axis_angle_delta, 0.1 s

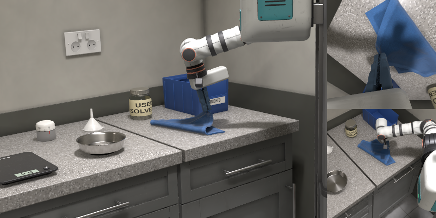R 269 -491 69, -21 -10 -97, 88 43 -23, 3. Camera 68 1323 476, 18 -96 -22, -98 -18 -5

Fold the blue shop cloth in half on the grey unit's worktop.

position: -1.3 0.9 -0.2; rotation: 0.17 0.41 -0.89 5.0; gripper: 0.0
